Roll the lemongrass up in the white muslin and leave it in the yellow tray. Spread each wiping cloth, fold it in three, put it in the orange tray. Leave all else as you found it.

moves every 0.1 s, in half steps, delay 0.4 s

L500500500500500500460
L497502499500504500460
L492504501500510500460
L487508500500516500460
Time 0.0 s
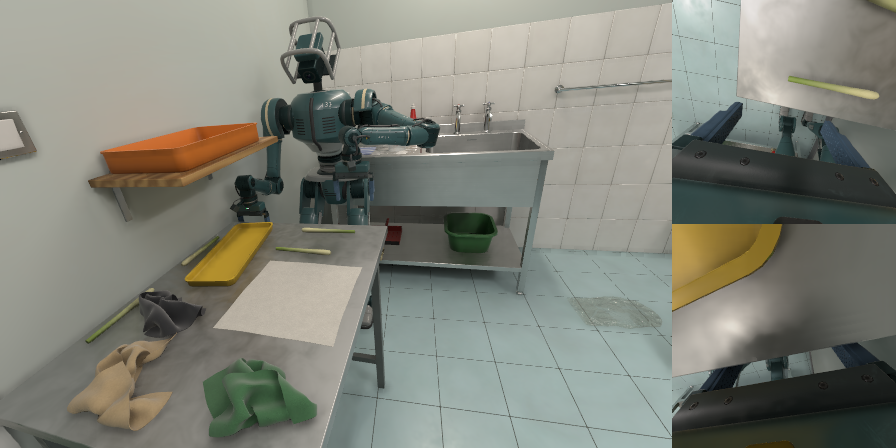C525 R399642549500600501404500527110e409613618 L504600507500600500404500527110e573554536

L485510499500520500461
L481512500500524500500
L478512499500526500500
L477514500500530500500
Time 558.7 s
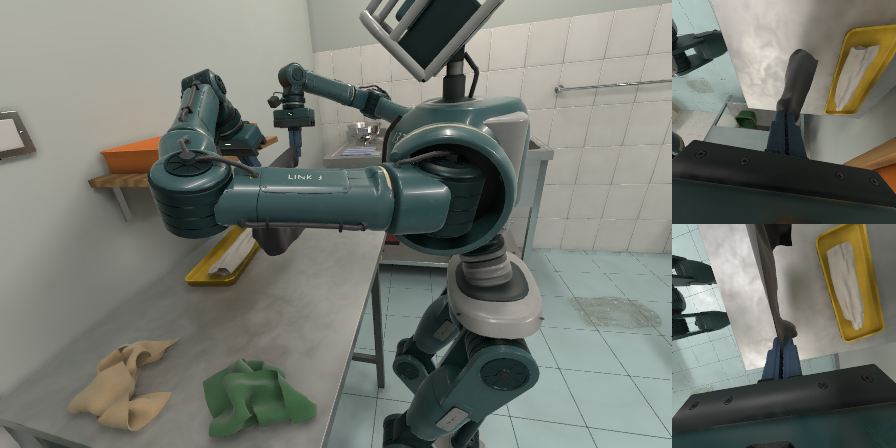C525 R464552478494598480404500527002e528522526 L449549426520589541410500543002e455526334

Re504476505 Le498480494
R499500503 L497500499
R498498501e503486501 Le499488498
Re503486501 Le499488498
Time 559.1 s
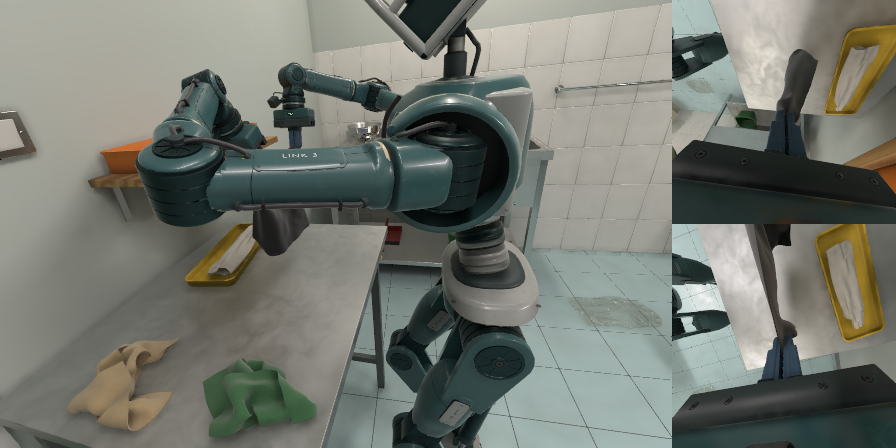C525 R464552478494598480404500528002e529517528 L449549426520589541410500543002e454521333

hold
L502498499
hold
hold
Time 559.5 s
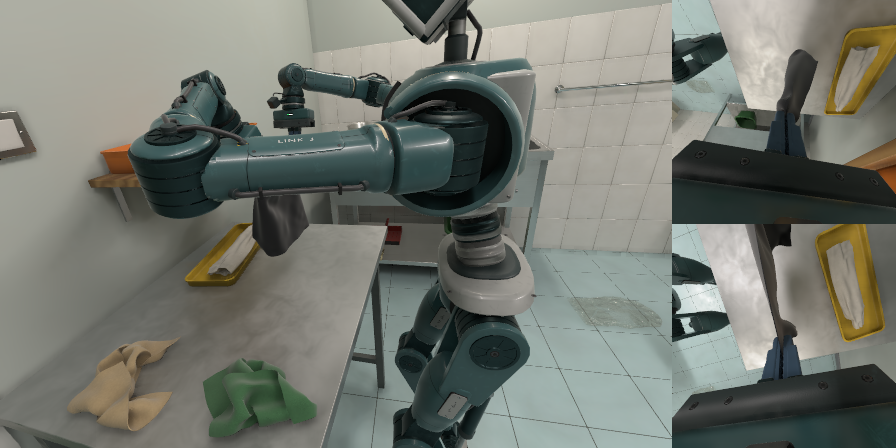C525 R463552478494598480404500528002e529514528 L449549426520589542410500543002e454519332

hold
hold
hold
R501498502502500499500 L497500499492498503500
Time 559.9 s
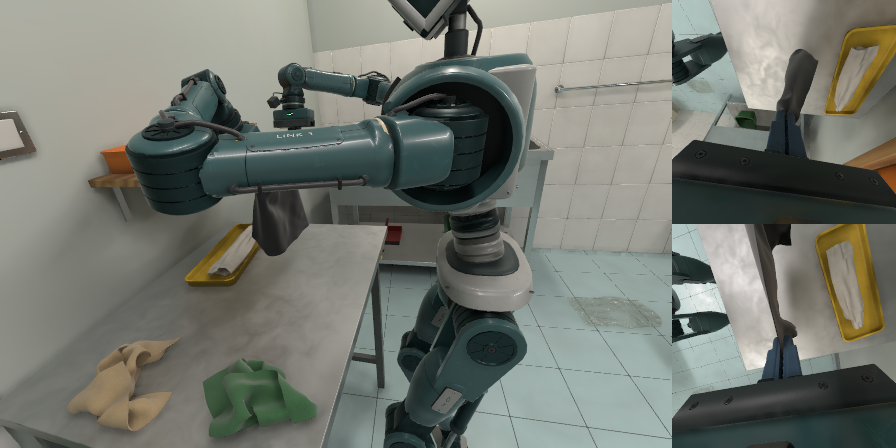C525 R464552478494598480404500527002e530513528 L449549426520589541410500543002e454518332

R501500502504500499500 L497502499487496505500
R501500502506500498500 L500502500481496506500
R501500502506500498500 L500504500477496508500
R501500502508500497500 L499504498474494511500
R501500502508500497500 L499504498472492512500
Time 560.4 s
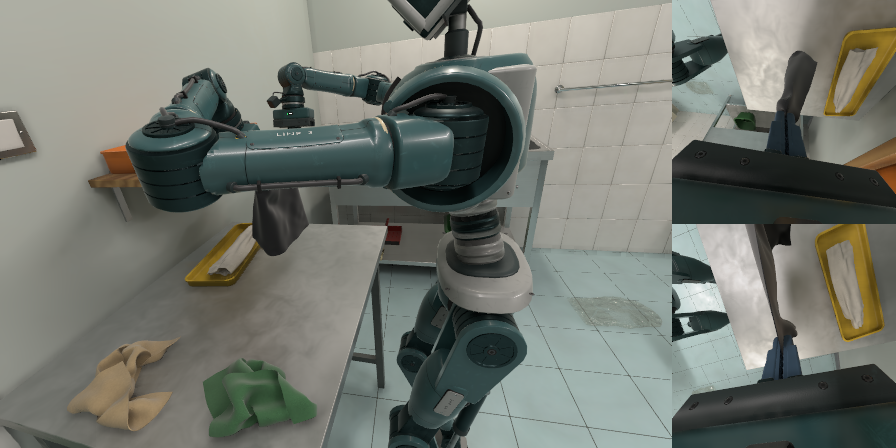C525 R464552478495598482404500527002e529513528 L449549426518591538409500542002e454517334

R501500502508500497500 L499502498472492510500
R501500502508500497500 L499502498472494510500
R501500502509500497500 L499502498472494512500
R501500502509500497500 L499502498470494512500
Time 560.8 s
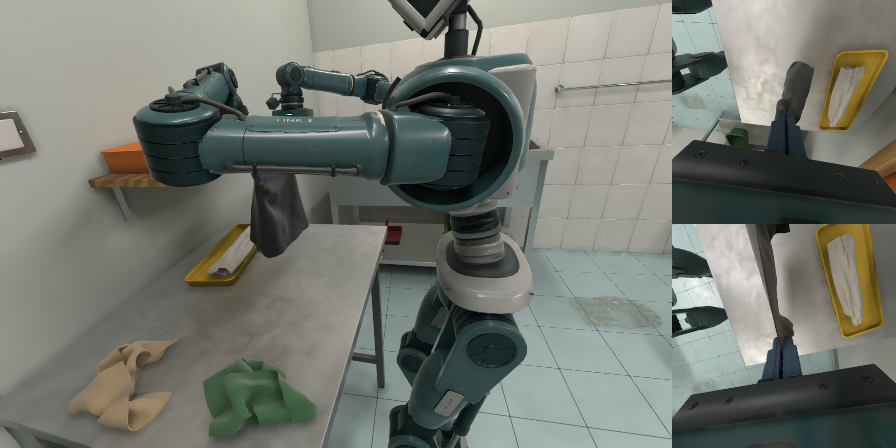C525 R464552478496599486404500527002e527512527 L449550426510597522407501538002e454511341

R501500502508500497500 L499502496470494512500e509468545
R501500504508500497500 L501500496470494510500e514460546
R501500504509502497500 L501500497472492510500e518456547
R501500504509502497500 L499502496475494508500e521458542
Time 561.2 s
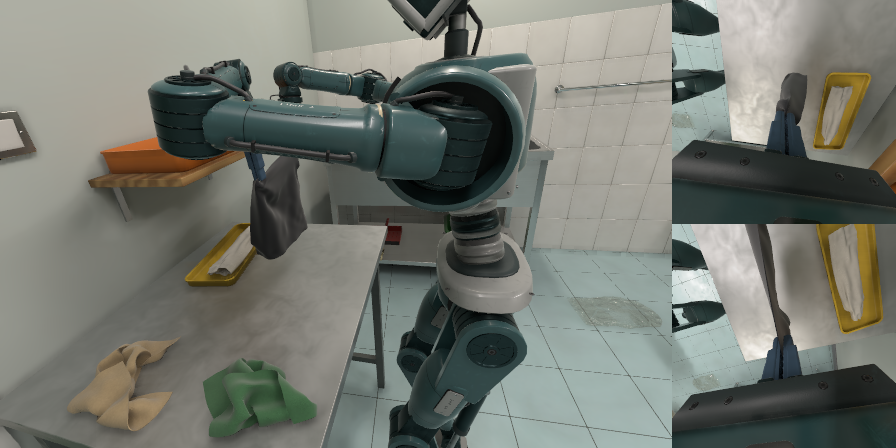C525 R464552478498600492404500527002e525511526 L449551426502600502406502533002e454506351

L499500496480496509500
R501500504504500499500 L499500496486496507500e513478527
R501500504504500499500 L499500496491498503500
hold
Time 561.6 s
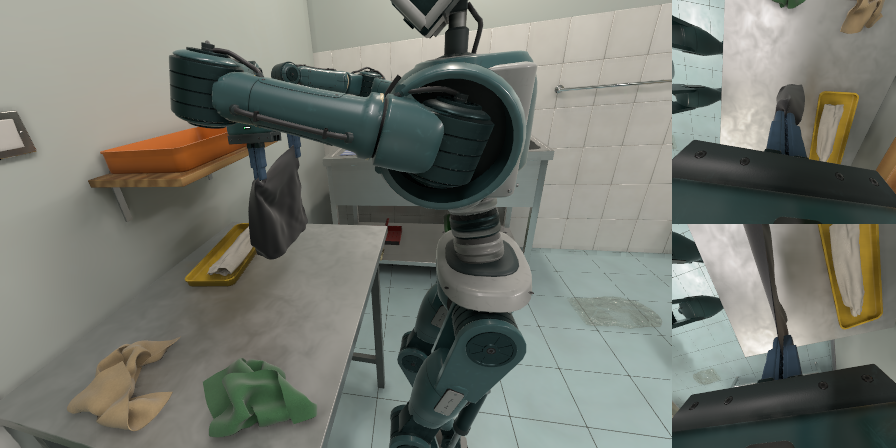C525 R464552478500600498404500527002e523510525 L449551426496598483404501528002e458497360

hold
hold
hold
R494504506503500503500 L492506501499500503500
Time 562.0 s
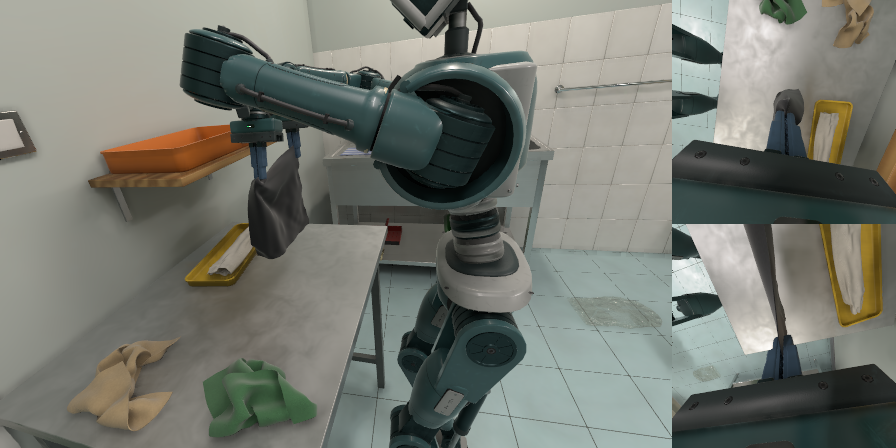C525 R464552478500600499404501527002e523509524 L449550426493597477404500527002e460495364

R484510510504500505500 L484512503501500504500
R478514510504500507500 L477516506501500504500
R474514511503502508500 L473518507502502506500
R470514512503502509500 L474518509503502508500
R468516513505500509500 L470520510503502508500
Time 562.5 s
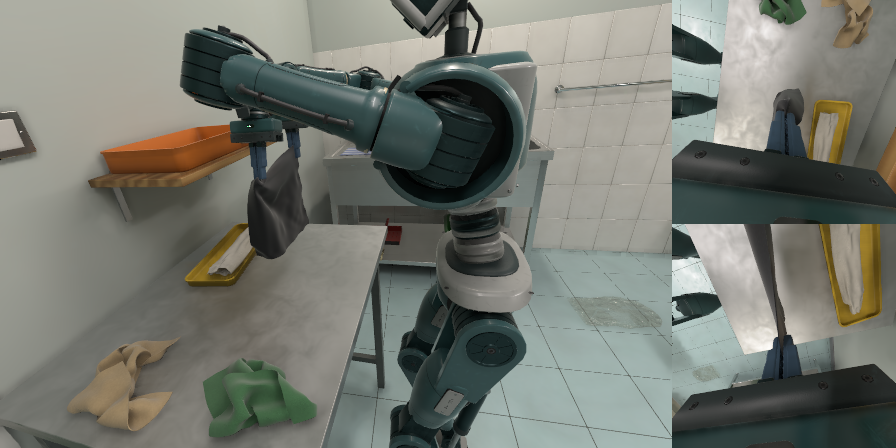C525 R463553479499600500404499527002e522510524 L448551427492597477404499526002e459495364

R466518512505500509500 L468522511504500507500
R464522512506502511500 L464524512505502509500
R462528513505502513500 L462528513505504509500
R462532513505500513500 L464532512504508507500
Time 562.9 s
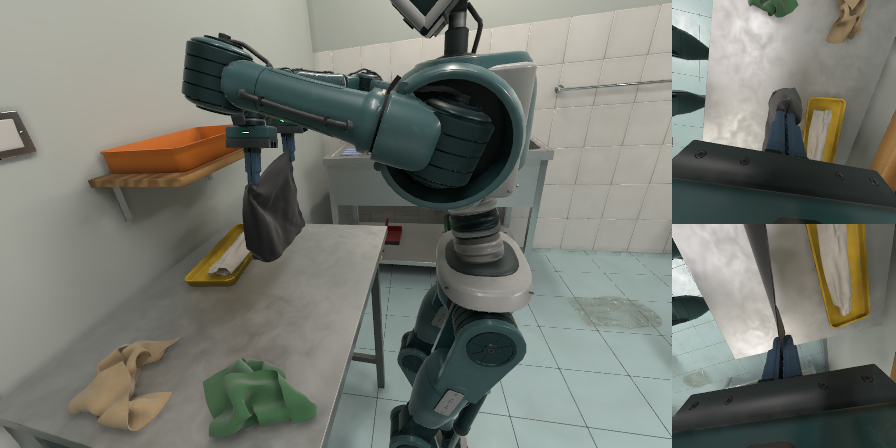C525 R457556480493600502404493527002e521511523 L442554429488597480404494527002e459497366

R462536513505500513500e495510498 L463536510504512507500e496514501
R466538512505500513500 L465540508504514507500
R484540508503500509500 L480542505503514503500
R501542502502500506500 L498544501504516499500
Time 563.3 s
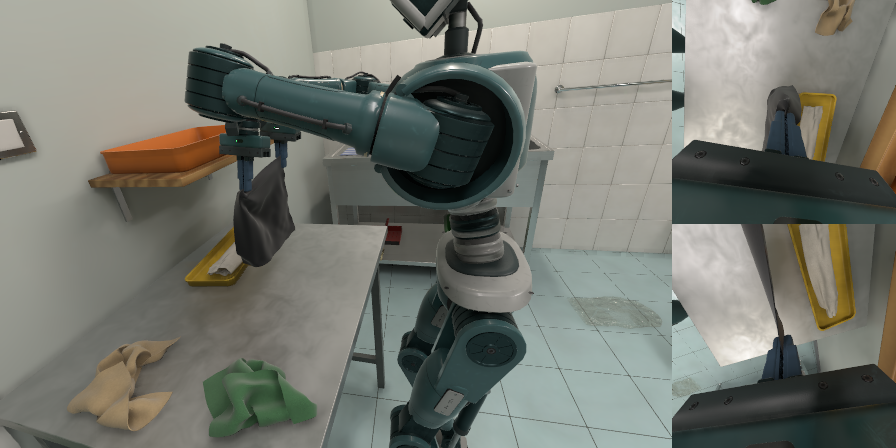C525 R449561483485599505405484527002e519514523 L435560432482597483405488528002e458501367

R520542495 L517544494502518495500
R531542492 L530542488502518493500
R541536490 L540538486502516493500
R545532489 L545534484499514492500
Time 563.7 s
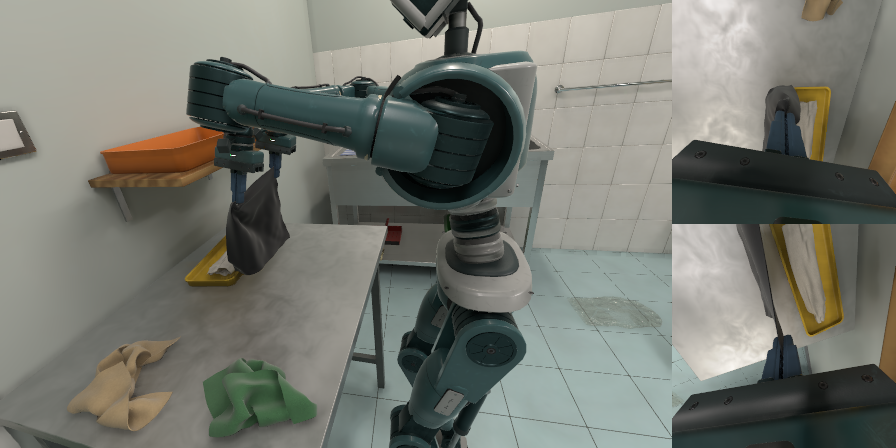C525 R444569484478597507406477526002e519517523 L430568433478597488409484537002e457505366

R547532488 L548532486499512492500e496504482
R547532488 L548532486500512494500
R545534489 L546536486501510496500
R541538490 L544540485501508496500
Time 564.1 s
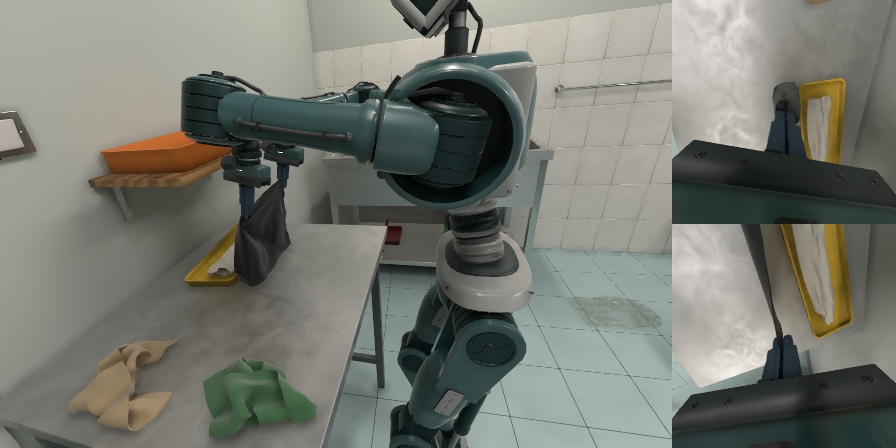C525 R451577482477597507407476526002e523520526 L436576431481598492413487548002e455508362

R538540489499502498500e515508507 L540542486500506494500
R540542488 L540542486500506494500
R539540491501500497500 L542542486501506496500
R541540490 L542542488499506496500
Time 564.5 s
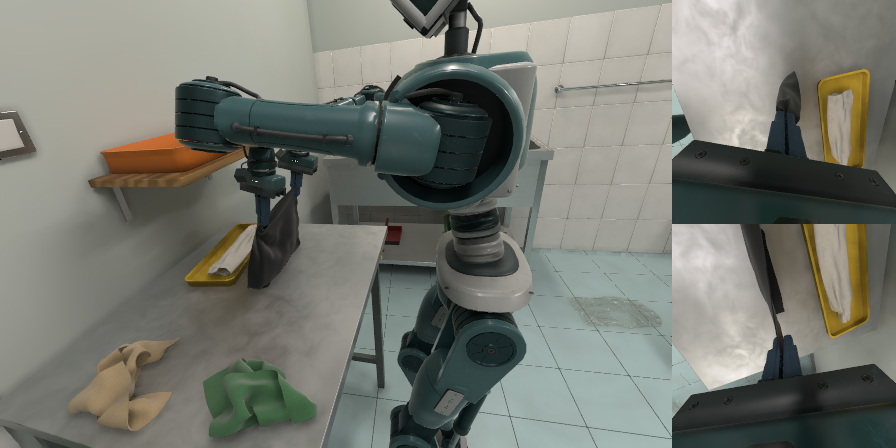C525 R460584480477597507407476526002e528523528 L446583429484599494417490554002e454510359

R539540491499500498500 L540542486499504496500
R539542491499500498500 L540544486501506496500
R538542489 L540542486501506496500e499518503
R540542488499502498500 L542544486499506496500e499518504
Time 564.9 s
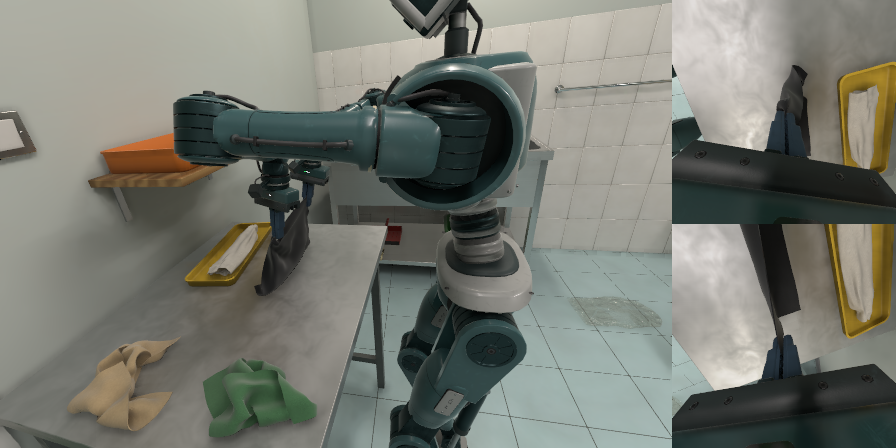C525 R468592477478597507406477526002e530526529 L454592426487599495419492558002e454514358

R539540491 L542542488501506496500e500520506
R541540490500500500500 L542544488501506496500
R539540491 L540540488501506497500
R538542489 L542544486501506496500
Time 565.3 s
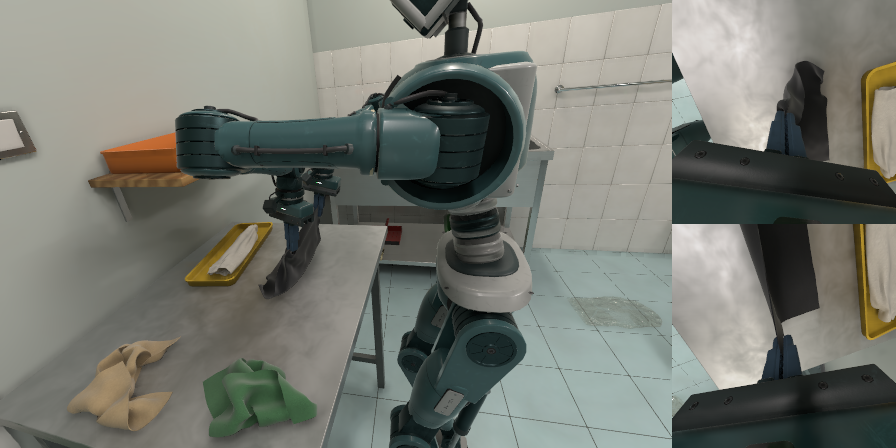C525 R476601475479598507406478526002e533529530 L462600424489599495421494561002e453518358

R537540491503500501500 L540542488501506496500
R539538491 L542542486499506496500
R537536491501500502500 L538538487499506498500
R533534491 L534534488501506497500
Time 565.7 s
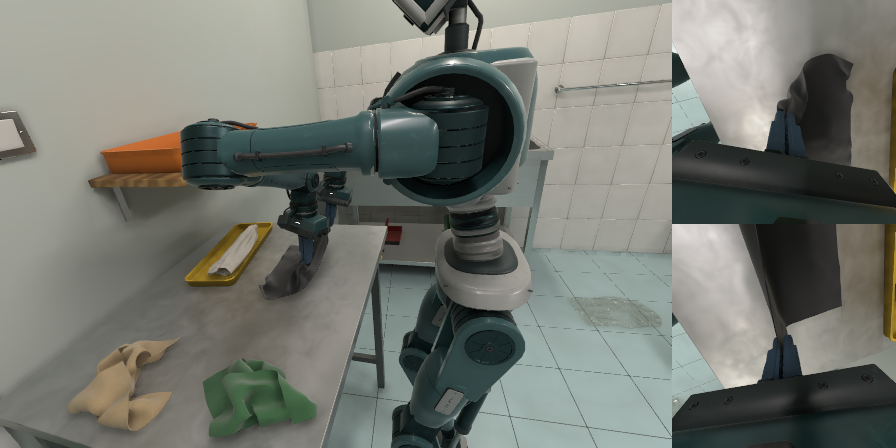C525 R485609473479598506406478526002e535533530 L471609422491600497423495564002e453524359

R531532492501502502500 L534532488501506496500
R527528493 L530528490501506496500e504542492
R525526493501500502500 L526524491501508496500
R525522493501500502500 L521520493500508494500
